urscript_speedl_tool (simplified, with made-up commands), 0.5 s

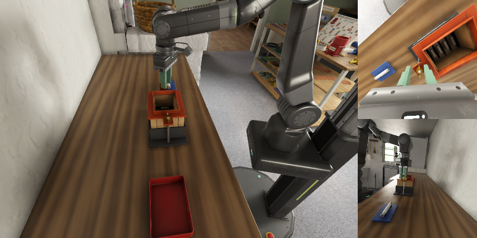R -39 366 626, 0 100 0, -37 0 -93, 34. Base. Camera 502, 2 67 75, 100 -3 0

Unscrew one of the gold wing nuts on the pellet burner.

speedl(in_tool([0.013, -0.052, -0.004, 0.00, -0.01, 0.05]), a=5)
rq_move(177)
set_base([0.000, 0.000, 0.002])
